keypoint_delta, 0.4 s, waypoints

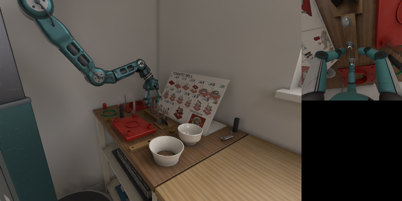R -2 331 930, 0 100 -1, -99 0 13, 36, tips 0 -26 152, 23 13 152, -22 13 152. Base. Camera 420, 0 32 95, 100 1 0

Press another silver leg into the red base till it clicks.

R499524500487501502514501499t500508500i494497500m506496500 B500500500
